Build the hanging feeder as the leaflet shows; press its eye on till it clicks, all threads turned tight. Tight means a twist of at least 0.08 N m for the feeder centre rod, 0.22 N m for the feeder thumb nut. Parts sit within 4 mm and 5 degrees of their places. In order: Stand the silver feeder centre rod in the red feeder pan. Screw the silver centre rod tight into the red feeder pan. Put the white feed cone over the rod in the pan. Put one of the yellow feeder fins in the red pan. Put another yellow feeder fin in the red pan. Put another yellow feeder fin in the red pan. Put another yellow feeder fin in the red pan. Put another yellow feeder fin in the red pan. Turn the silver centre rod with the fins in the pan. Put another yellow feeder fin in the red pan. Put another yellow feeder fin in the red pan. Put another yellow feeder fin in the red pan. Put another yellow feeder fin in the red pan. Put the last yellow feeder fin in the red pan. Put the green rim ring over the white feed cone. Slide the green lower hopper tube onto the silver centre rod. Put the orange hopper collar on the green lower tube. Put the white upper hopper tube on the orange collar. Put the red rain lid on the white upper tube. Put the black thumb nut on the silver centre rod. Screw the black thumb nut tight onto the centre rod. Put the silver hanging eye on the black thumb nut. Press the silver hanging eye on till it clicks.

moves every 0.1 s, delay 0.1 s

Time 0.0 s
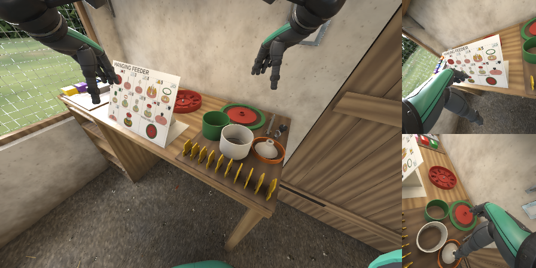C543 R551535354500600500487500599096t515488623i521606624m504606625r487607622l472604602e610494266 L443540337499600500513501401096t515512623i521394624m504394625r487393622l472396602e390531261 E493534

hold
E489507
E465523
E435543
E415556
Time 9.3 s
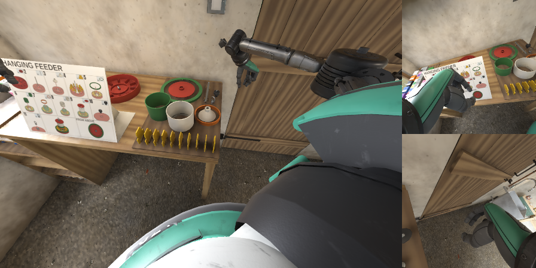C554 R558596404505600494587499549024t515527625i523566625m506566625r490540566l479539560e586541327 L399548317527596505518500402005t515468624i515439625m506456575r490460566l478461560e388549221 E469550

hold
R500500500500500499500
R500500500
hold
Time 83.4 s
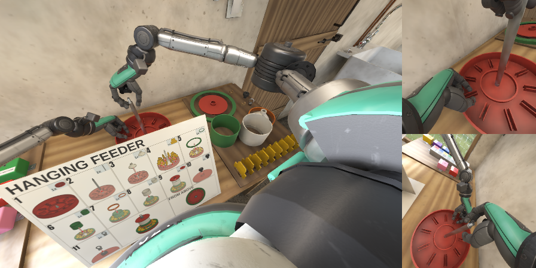C554 R446582345498600499406498465022t514529624i523566625m506566625r490540566l478540560e548544335 L424626341541591500504498400006t515468624i516439626m506456574r490460566l478461560e396556237 E469550

R499501501500453500500e456499495
R499500500500460500500
R499499500500469500500
R500500500500481500500
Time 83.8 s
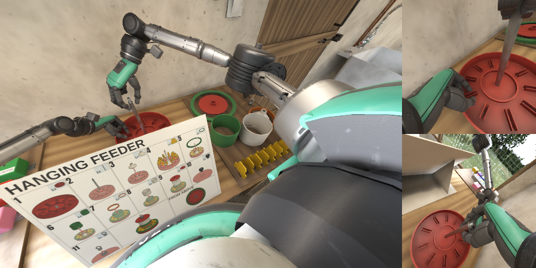C554 R446581345499600497443497418022t514529624i523566625m506566625r490540566l478540560e531543332 L424626341541591500504498400006t515468624i516439626m506456574r490460566l478461560e397555237 E469550

R501500500501492500500
R501499501
R501499501500500500500
R500500500
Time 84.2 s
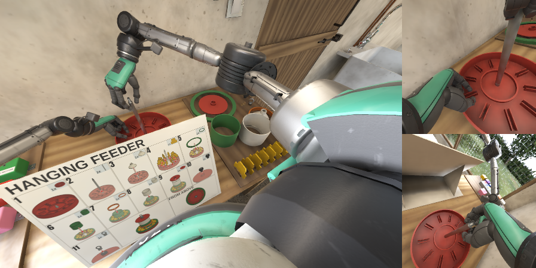C554 R446581346499600497449497414022t514529624i523566625m506566625r490540566l478540560e528542331 L424626341541591500504498400006t515468624i516439626m506456574r490460566l478461560e396555237 E469550

hold
hold
R500499500500501500500t501502501i500498501m500496500
Rt501504501i500496501m500495500
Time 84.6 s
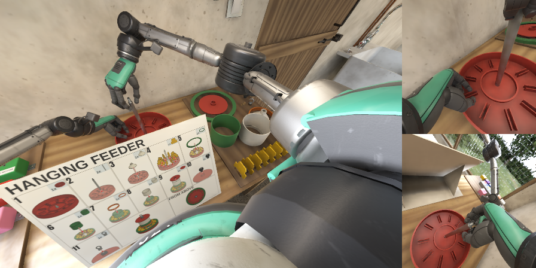C554 R446581346499600497448497414021t515529624i523565625m506565625r490540566l478540560e528542331 L424626341541591500504498400006t515468624i516439626m506456574r490460566l478461560e396556237 E469550

R501500500500502500500i500495500m500495500
Rt500506500i500493500m500495500
R500500500500502500500t500506500i500493500m500495500
Rt500506500i500499500m500500499
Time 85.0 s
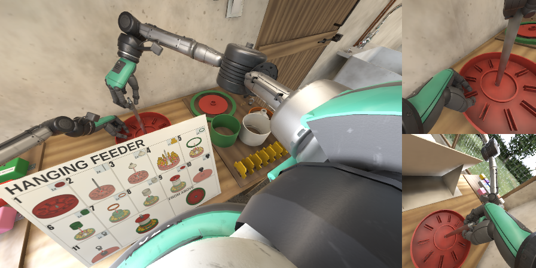C554 R446581345499600497446497416009t515535625i524560626m506559626r490540566l478540560e529543331 L424626341541591500504498400006t515468624i516439626m506456574r490460566l478461560e396556237 E469550

R501500501500502500500t500506500i500500499
R501500501500503500500t500508497i499492498m500495498r500500499l500500499
R500500500500511500500t501514494i498487496m499489496r500500497l500500498
R500499499500521500500t502519491i497484495m499486495l501500497e526502506
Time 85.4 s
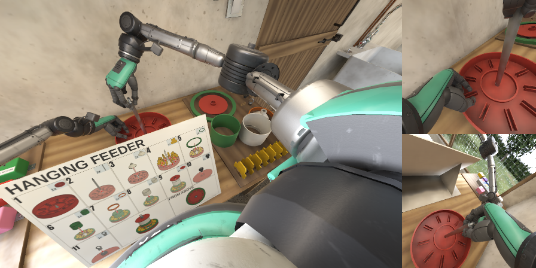C554 R446581345499600497439497421005t515538625i524558626m506558625r490540565l478540559e532543332 L424626341541591500504498400006t515468624i516439626m506456574r490460566l478461560e397556237 E469550

R501499500500532500500t502520491m499490495r500500497
R501498500500541500500m500491497r500500497l501501498
R501498499501546501500t503520492r500500497l501500498e543494505
R501498498501547501500m500492496r500500497l500500498
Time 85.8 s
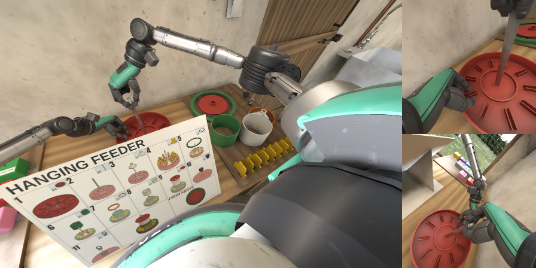C554 R446582345498600499406498466004t515538624i524557626m506556625r490540561l479540556e548543335 L424626341541591500504498400006t515468624i516439626m506456574r490460566l478461560e396556237 E469550

R500498498500547501500
R499498497500546501500r500501497l500500498
R499497497500546500500
R499498497499548500500l500501498
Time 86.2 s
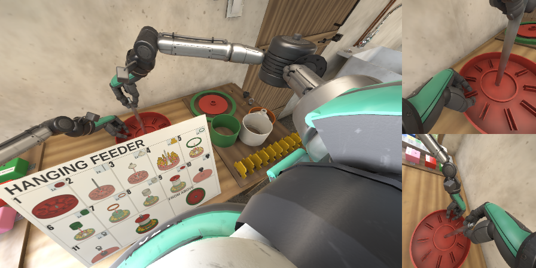C554 R446582345498600501406498535004t515538624i524557626m506556625r490541558l479540553e555538335 L424626341541591500504498400006t515468624i516439626m506456574r490460566l478461560e396555237 E469550

R498498498500550500500r499501498l500501498
R497498498500551500500
R497498498500551500500
R497498499500549499500r500502499l500501499
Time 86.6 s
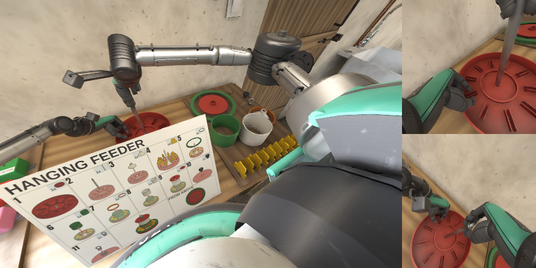C554 R446582344498600502456497590004t515538624i524557626m506556625r490542556l478541551e542538335 L424626341541591500504498400006t515468624i516439626m506456574r490460566l478461560e396555237 E469550

R498498500500543499500e458498492
R499498500500534499500
R500498500500523499500
R500498500500511499500
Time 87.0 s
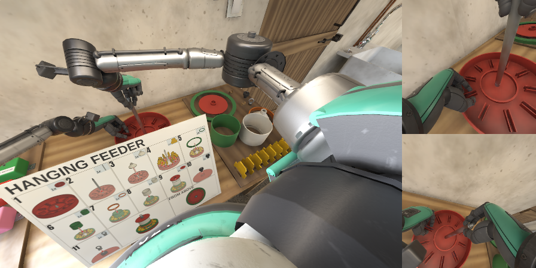C554 R445582344499600504506497600004t515537624i524557626m505556625r490543555l478542551e529538332 L424626341541591500504498400006t515468624i516439626m506456574r490460566l478461560e397555237 E469550

hold
hold
hold
Rt502512496i499493497m500496498 Lr501500500
R500498500500499500500t500501500i500499500m500499500
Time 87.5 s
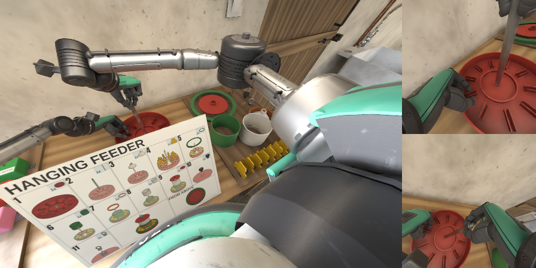C554 R445582344500600504508496600004t514537624i524557626m505556625r490543555l478542551e527538331 L424626341541591500504498400006t515468624i516439626m506456574r490460566l478461560e396555237 E469550

R500499500500498500500t500499500i500501500m500501500
R500499500500496500500t500499500i499502500m500502500
R500499499500489500500t500499500i499502500m500502500 Lr499500500
R501499499500479500500t500498500i500503500m500503500 Li499500499
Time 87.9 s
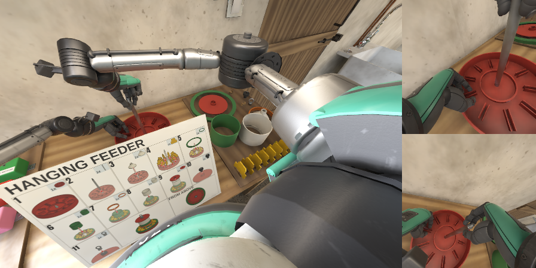C554 R445581344500600504499496600009t514535625i524559626m505558625r490543555l478542551e530538332 L424626341541591500504498400006t515468624i516439626m506456574r491460566l478461560e396555237 E469550

R502500500500467500500t501493500i500507500m500508500r500499502l500499501
R502500500500458500500i500506499m501509499r500498506l501498505e541497508
R502500500500452500500m501505500r500498504l500499504
R502499500500449500500m501500500r500497504l501498504
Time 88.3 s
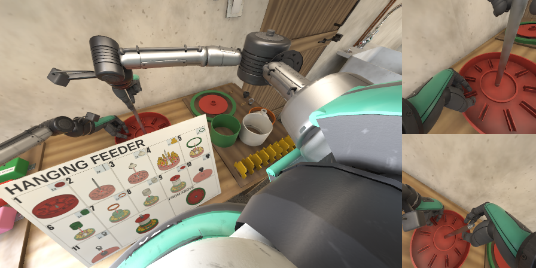C554 R445581344499600503443497582023t515528625i524565625m506567625r490541560l478540554e545538335 L424626341541591500504498400006t515468624i515439625m506456574r490460566l478461560e396556237 E469550

R502500501499448500500r500498504l501499505
R502500501499449501500e523498500
R501500502500452501500
R501499503500455501500r500500502
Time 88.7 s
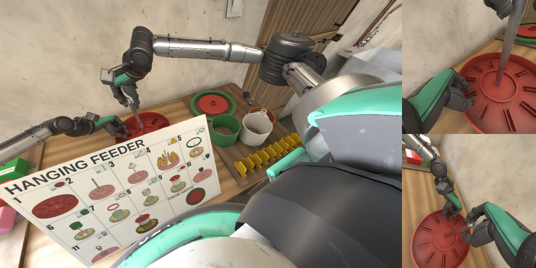C554 R446581345498600501402498521023t515528625i524566625m507565625r490539564l479539559e555538335 L424626341541591500504498400005t515468624i515439625m506456574r490460566l478461560e396555237 E469550

R500501502499455501500 Lr501500500
R500501502499453500500i500499500r500501501
R500501502500452500500r500501501
R499501501500453500500
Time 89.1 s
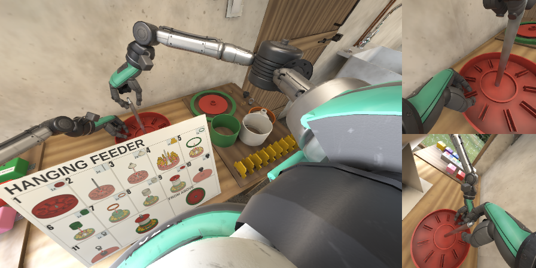C554 R446581345498600499412498453022t515528625i524565625m507565625r490540566l479539559e545543335 L424626341541591500504498400005t515468624i515439625m506456574r491460566l478461560e396555237 E469550

R499500500499457500500e455497492 Lr499500500
R499500499499465500500
R500500500500476500500
R501500500501489500500
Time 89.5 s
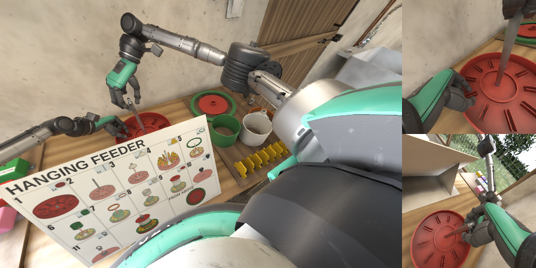C554 R446582345499600496448496415022t515528625i524565625m507565625r490540566l479539559e528542331 L424626341541591500504498400005t515468624i515439625m506456574r490460566l478461560e397556237 E469550

R501499500501497500500
hold
hold
R500500500501501500500t500506499i500496500m500496500
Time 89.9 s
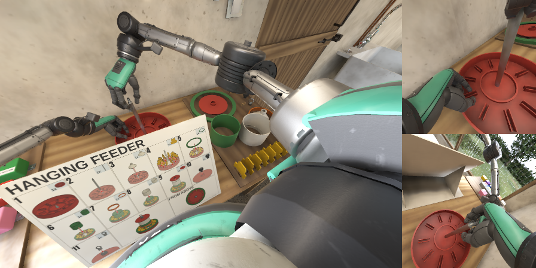C554 R446581345499600497450497413022t515528625i524565625m507565625r490540566l479539559e527542331 L424626341541591500504498400005t515468624i515439625m506456574r490460566l478461560e396556237 E469550

hold
R500500500501502500500t500506500i500495500m500496500
Ri500495500
R501500501500502500500t500503500i500499500m500501500
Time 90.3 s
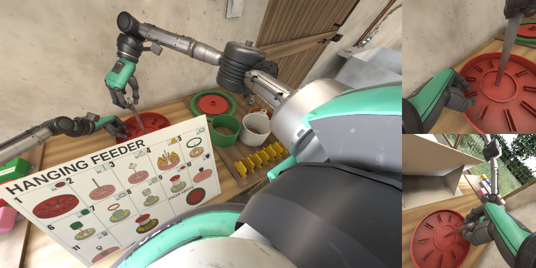C554 R446581345499600498448498414012t515534624i524560626m507561625r490540566l479539559e529542331 L424626341541591500504498400005t515468624i515439625m506456574r490460566l478461560e396556237 E469550

R501500501500502500500t500505500i500501500
R500500500500502500500
R500500500500503500500t500504500
R500499500500510500500t500505500
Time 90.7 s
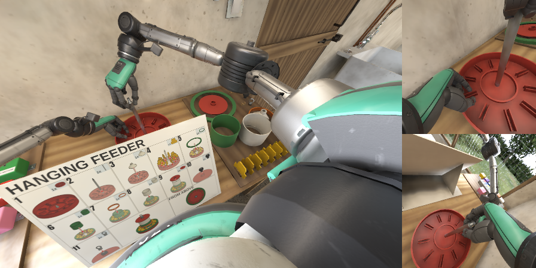C554 R446582346499600498445498416009t515538625i524562626m507563625r490540566l479539559e530542332 L424626341541591500504498400005t515468624i515439625m506456574r490460566l478461560e396556237 E469550

R500499499500520501500t500505498i499495499m499497499r500500499
R501499499500532501500t501509496i499493498m499495498r500500497l500500497e538501508
R501499499500541500500
R500499498500545500500t502511497i499492498m500496499r500500497l501500497
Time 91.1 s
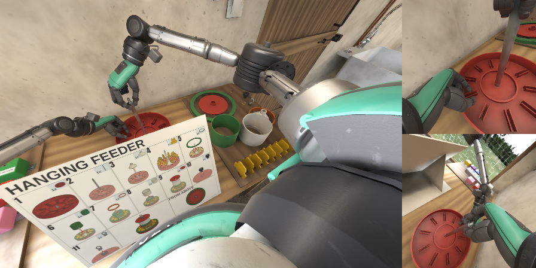C554 R446582345498600499414498449006t515540624i524561626m506560624r490540564l479539557e544543335 L424626341541591500504498400005t515468624i515439625m506456574r490460566l478461560e396556237 E469550

R499498498500546501500t502513496i498491498m500495499r500500497l501501498
R499498498499546501500t503516494i498490497m500495498l501501498e526486501
R499499498499545501500t503518493i497490496m500495498r500500497l500500498
R498499498499544501500t504520492i497489496m500494498l500500498
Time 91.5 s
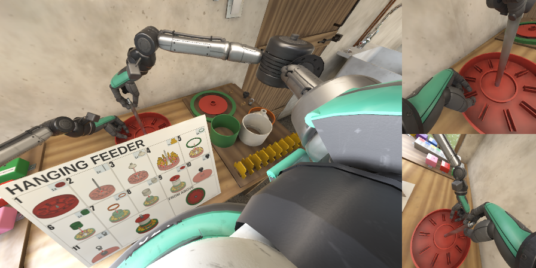C554 R446582345498600501401498515004t514540624i524559626m506559624r490540560l479540555e555538335 L424626341541591500504498400005t515468624i515439625m506456574r490460566l478461560e396556237 E469550

R498498498500545501500t504521491m500494497r500501497l500500498
R498498499500547500500l500501498
R497498499500550500500t505521491i498488495
R497499499500550499500r499501498l500501499
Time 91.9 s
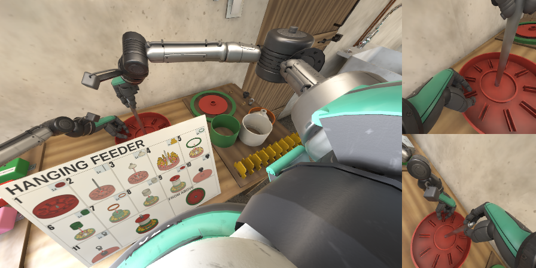C554 R446582344498600502434497575004t514540624i524560626m506559624r490541558l479541552e548536335 L424626341541591500504498400005t515468624i515439625m506456574r490460566l478461560e396556237 E469550

R497499500500548499500
R498499500500543499500
R498499500500534499500r500502499l500501499e467499493 Lr501500500
R499499500500523499500
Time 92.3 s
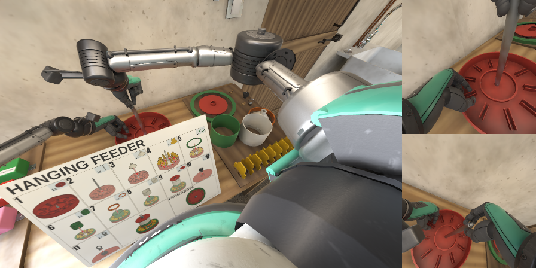C554 R445582344499600504490496599004t514540624i525559625m506559624r490542556l478541551e532536333 L424626342541591500504498400006t515468624i515439625m506456574r490460566l478461560e397556237 E469550

R500499500500512499500 Li500500501
hold
R500499500
Lr499500500
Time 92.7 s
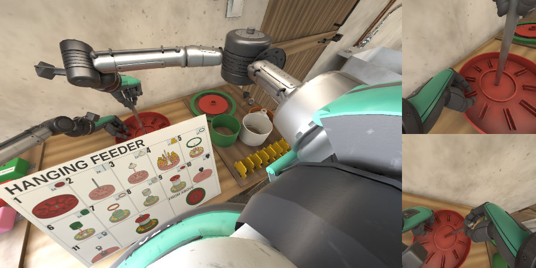C554 R445582344500600504501496600004t514541624i525559625m506559624r490543556l478542551e529536332 L424626341541591500504498400006t515468624i515438626m506456574r491460566l478461560e396555237 E469550

Rt504512496i498493498m500496499 Li500500499
R500499500500499500500t501502500i500499500m500499500
Rt500499500i500501500m500501500
R500499500500498500500t500499500i500501500m500502500
R499499500500495500500t500499499i500502499m500502499
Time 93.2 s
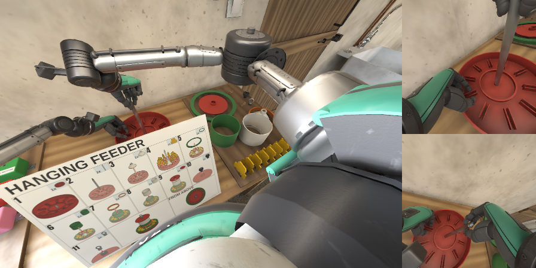C554 R445582344500600504499496600008t513538625i525561626m506561625r490543556l478542551e530536332 L424626341541591500505498400006t515468624i516438625m506456574r490460566l478461560e396555237 E469550

R500499500500488500500t501498500i500503500m500502500 Lr500500499
R501500500500478500500t501491500i500506500m500507500r500498502l500499502
R502500500500467500500t502490500i499503501m500508501r500499504l500499503e532498507
R502500500499460500500t501493500i499501500m500505501r500497504l501498506
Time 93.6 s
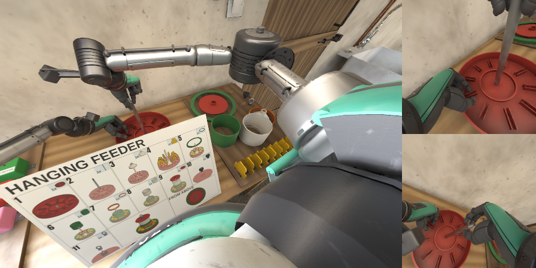C554 R445582344499600504467496594021t514531624i524566626m506567625r490542558l478541552e538536334 L424626341541591500504498400006t515468624i516439625m506456574r490460566l478461560e397556237 E469550

R503499500500455500500m500500501r500499506l500499504
R502500500500453500500m500497500r500499503l500500502
R502500501500452500500m500497500r500500502l500500502e529501500
R502500501500453500500r500500502 Lr500500501
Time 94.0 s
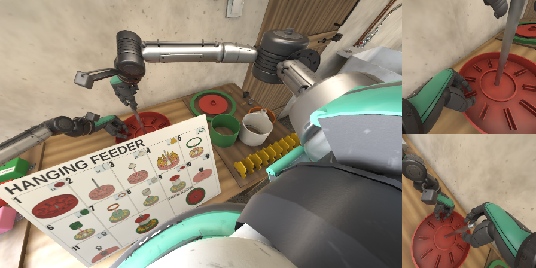C554 R446582344499600502414498551023t515528624i524565625m506567625r490540563l478540557e553537335 L424626341541591500504498400006t515468624i516439625m506456574r490460565l478461560e396556237 E469550

R501499502499455501500
R501501502499456501500r500500502l501500501
R500500502499455501500r500500502
R499500502500454500500
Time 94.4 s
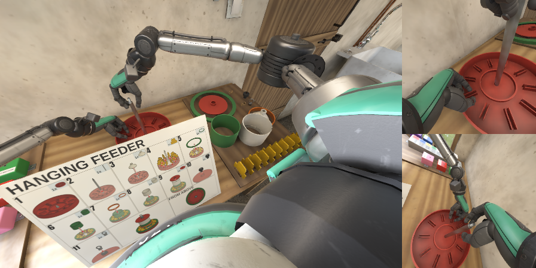C554 R446582345498600500401498486023t515528624i524565625m506566625r490540565l479540558e552541335 L424626341541591500504498400006t515468624i516439625m506456574r490460566l478461560e396556237 E469550

R500500502500453500500l500499501
R500500501500452500500
R499500500500453500500
R499500500501457500500
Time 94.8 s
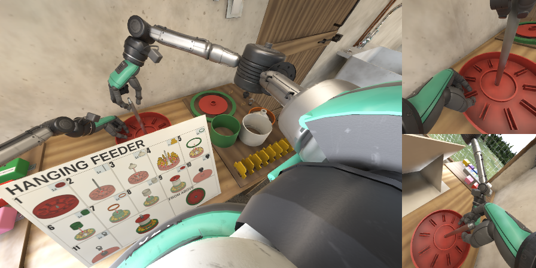C554 R446582345498600498434497425023t515528624i524565625m506566625r490540566l478539559e535543333 L424626341541591500504498400006t515468624i516439625m506456574r490460566l478461560e396556237 E469550

R499500500501466500500
R500499500500476499500
R501499500501487499500
hold
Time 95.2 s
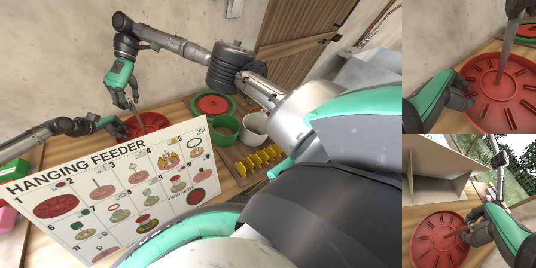C554 R446581345499600497467497406023t515528624i524565625m506566625r490540566l478539559e520541328 L424626342541591500504498400006t515468624i516439625m506456574r490460566l478461560e397556237 E469550

hold
R500500500500500500500
hold
R500500500
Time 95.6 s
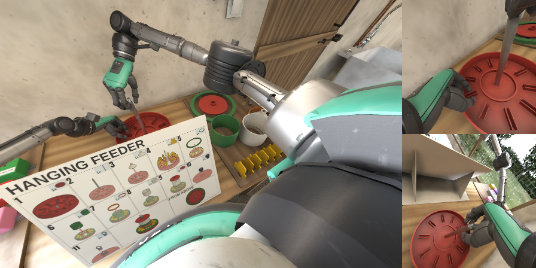C554 R446581345499600497468497405023t515528624i524565625m506566625r490540566l478539559e520540328 L424626341541591500504498400006t515468624i516439625m506456574r490460566l478461560e396556237 E469550

Rt500503500i500497500m500497500
Rt500505500i500495500m500495500
R500500500500501500500t500505500i500495500m501495500
R500500500500502499500t500505500i500494500m501495500
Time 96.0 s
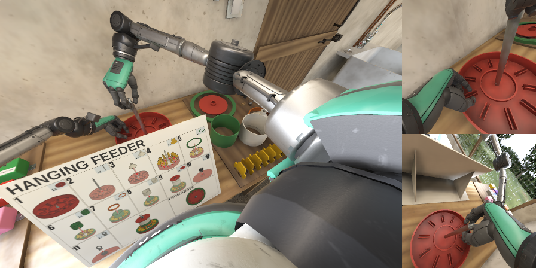C554 R446582346499600498467497406014t515532624i524561626m506561625r490540566l478539559e520541328 L424626341541591500504498400006t515468624i516439625m506456574r490460566l478461560e396556237 E469550

R500499500500502499500t500505500i500494500m500495500
R500499500500502500500t500505500i500494500m500499500
Rt500505500i500499500
R501500500500501500500t501507498i499495498m500495498r500500499
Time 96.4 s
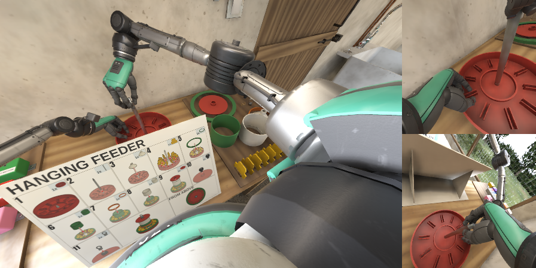C554 R446581346499600498464497407007t515536625i524557626m507560626r490540566l478539559e521541328 L424626342541591500504498400006t515468624i516439625m506456574r490460566l478461560e397556237 E469550

R500500500500503500500t502514495i498492497m499491496r500500497l501500498e505498503
R500500500500510500500t502517493i497490496m499489495e515500506
R501499500500518500500t502517493r500500497l501501497
R501499500500528501500t502518493i498489496m500489496r500500497
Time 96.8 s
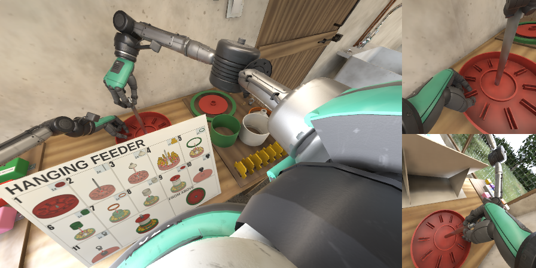C554 R446582346499600498451498413004t515537624i523556626m506558625r490540563l479539557e527541331 L424626342541591500504498400006t515468624i516439625m506456574r490460566l478461560e397556237 E469550

R501499501500537501500t502520492m500489495r500500497l500500498
R501499500500542500500i498488496m499488495r500500497l500500498e547501509
R501499500500544500500r500500497l500500498
R501499499500545501500l500501498
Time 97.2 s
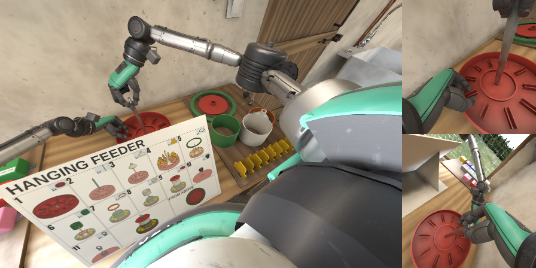C554 R446582346499600499410498456003t515537624i525554626m506557625r490540559l479540554e546542335 L424626341541591500504498400006t515468624i516439625m506456574r490460566l478461560e396556237 E469550

R500499499500546501500t503521492m500489495r500501498l500501498
R500499498500545501500e520483501
R499499498500544500500 Li499500501
R499499497500542500500r499501499l500501498
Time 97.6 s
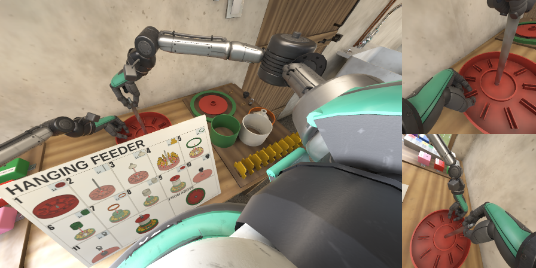C554 R446582345498600501403497522003t514537624i525554626m506557626r490541558l478541552e555537335 L424626341541591500504498400006t515468624i515438625m506456574r490460566l478461560e396556237 E469550

R499499498500540500500
R499499499500533500500 Li500500499
R499498499500525500500t507521492i497492496m499487494r500501499
R499498499500515500500
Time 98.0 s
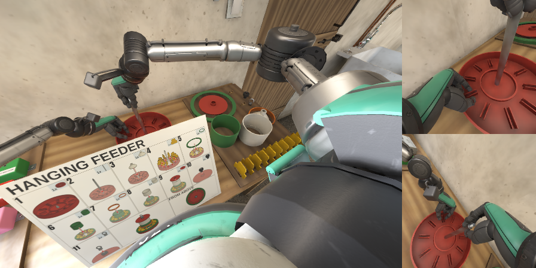C554 R446582345498600503425496566002t510538624i524552625m507558626r490542557l478542551e551535336 L424626341541591500504498400006t515468624i515439625m506456574r490460566l478461560e397556237 E469550

Rt510515495i498496498m499489495r500501499
hold
Rt511518493i498494497m499488494
Rt510520492i497492497m499487493r500501500
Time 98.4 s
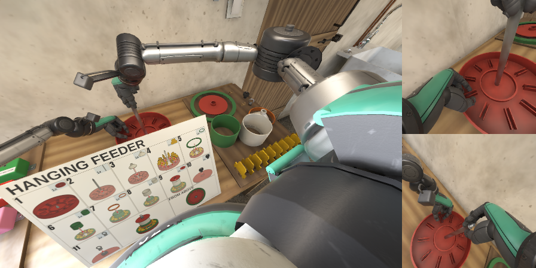C554 R446582345498600503428496569003t511537624i524553625m507558626r490543556l478542551e550536335 L424626341541591500504498400006t515468624i515438625m506456574r490460566l478461560e397556237 E469550

Rt511521491m499486493 Li500501500
hold
R501497500
Li500501500
hold
